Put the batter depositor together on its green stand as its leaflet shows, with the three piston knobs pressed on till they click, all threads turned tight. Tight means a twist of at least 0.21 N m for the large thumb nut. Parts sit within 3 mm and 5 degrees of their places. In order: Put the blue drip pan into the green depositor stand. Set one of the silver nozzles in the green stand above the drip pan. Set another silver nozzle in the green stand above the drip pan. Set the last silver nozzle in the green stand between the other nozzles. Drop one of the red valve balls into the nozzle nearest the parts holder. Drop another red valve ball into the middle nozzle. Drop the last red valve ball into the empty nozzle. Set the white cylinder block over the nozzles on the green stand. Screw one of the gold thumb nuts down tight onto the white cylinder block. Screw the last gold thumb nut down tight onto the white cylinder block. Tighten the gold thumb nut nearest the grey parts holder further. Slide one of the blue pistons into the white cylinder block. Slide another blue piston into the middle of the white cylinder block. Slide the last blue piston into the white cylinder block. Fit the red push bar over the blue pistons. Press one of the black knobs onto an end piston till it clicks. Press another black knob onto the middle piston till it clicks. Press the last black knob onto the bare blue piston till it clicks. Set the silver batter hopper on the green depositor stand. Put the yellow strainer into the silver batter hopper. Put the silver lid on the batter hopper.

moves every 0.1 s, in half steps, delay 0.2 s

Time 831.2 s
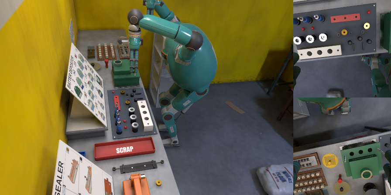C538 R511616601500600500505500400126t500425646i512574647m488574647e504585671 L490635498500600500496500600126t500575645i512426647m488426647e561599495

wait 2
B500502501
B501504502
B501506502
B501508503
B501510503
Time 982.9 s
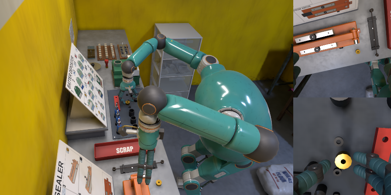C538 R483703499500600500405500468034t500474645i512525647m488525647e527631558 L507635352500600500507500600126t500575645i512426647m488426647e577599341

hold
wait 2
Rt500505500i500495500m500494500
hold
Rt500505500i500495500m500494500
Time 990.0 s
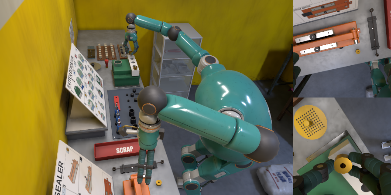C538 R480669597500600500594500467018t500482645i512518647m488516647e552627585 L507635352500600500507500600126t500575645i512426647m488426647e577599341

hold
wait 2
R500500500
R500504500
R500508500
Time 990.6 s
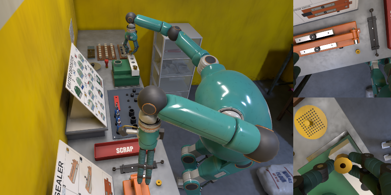C538 R480669597500600500594500467018t500482645i512518647m488516647e552627585 L507635352500600500507500600126t500575645i512426647m488426647e577599341

R500508500
R500508500
R500506500
R500506500
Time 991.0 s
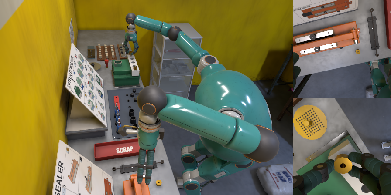C538 R480671597500600500594500467018t500482645i512518647m488516647e552628585 L507635352500600500507500600126t500575645i512426647m488426647e577599341

R500506500
R500508500
R500508500
R500508500
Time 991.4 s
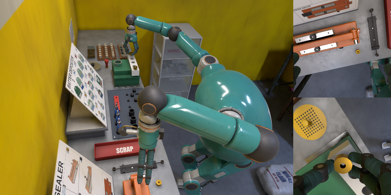C538 R480672597500600500594500467018t500482645i512518647m488516647e553628585 L507635352500600500507500600126t500575645i512426647m488426647e577599341

R499506499
R499506499
R499508499
hold
hold
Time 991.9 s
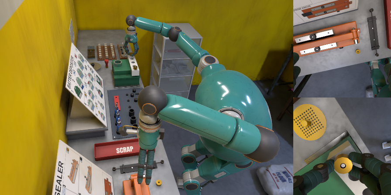C538 R480673597500600500594500467018t500482645i512518647m488515646e553629586 L507635352500600500507500600126t500575645i512426647m488426647e577599341

R497506500
R497502500
R499504499
R500502500
R500500500
R500502500
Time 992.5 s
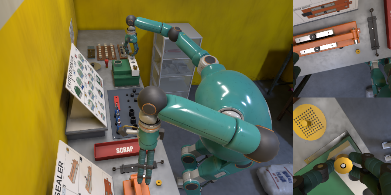C538 R480673597500600500594500467018t500482645i512518647m488516646e553629586 L507635352500600500507500600126t500575645i512426647m488426647e577599341

R501500499
R502500496
R500502497
R500504497
R501506499
hold
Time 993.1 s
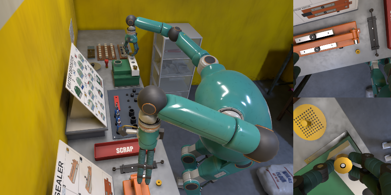C538 R480673597500600500594500467018t500482645i512518646m488515646e553629586 L507635352500600500507500600126t500575645i512426647m488426647e577599341

R500506500t500511496i500491497m500493498
R500508500
hold
R501506499
R499504499
R497504500
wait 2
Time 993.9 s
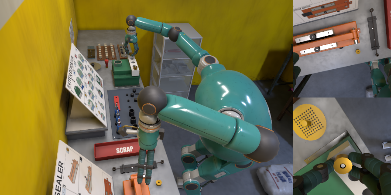C538 R480673597500600500594500467018t500482645i512518646m488516646e553629586 L507635352500600500507500600126t500575645i512426647m488426647e577599341

R499508501
hold
R499506499
R494504500
hold
R496502501
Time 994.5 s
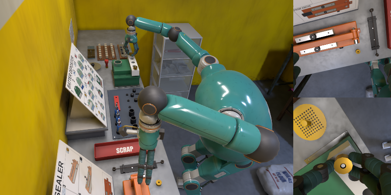C538 R480673597500600500594499467018t500483645i512519646m488516647e553629585 L507635352500600500507500600126t500575645i512426647m488426647e577599341

R499502501
hold
R497504500
R500506500
R500508500
R499508501
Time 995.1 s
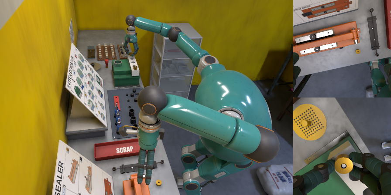C538 R480673597500600500594500467018t500483645i512519646m488516647e553629586 L507635352500600500507500600126t500575645i512426647m488426647e577599341

R499504501
R500504503500500500500
hold
R501506501
hold
R500508503
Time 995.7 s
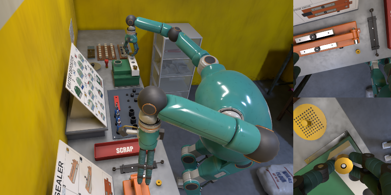C538 R480673597500600500594500467018t500483645i512519646m488516647e553629586 L507635352500600500507500600126t500575645i512426647m488426647e577599341

hold
R504506504
R506504503
R504504504
R506502503
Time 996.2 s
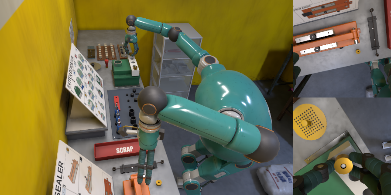C538 R480673597500600500594500467018t500482645i512518646m488516646e553629586 L507636352500600500507500600126t500575645i512426647m488426647e577599341

hold
R508502503
R504500502
R501502501
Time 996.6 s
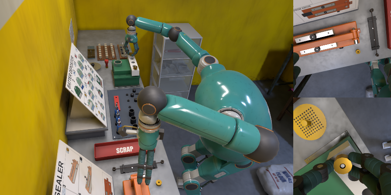C538 R480673597500600500594500467018t500481645i512517646m488515646e554629586 L507636352500600500507500600126t500575645i512426647m488426647e577599341

R501504501
R501506501
hold
R501508501
R503506500
R503504497
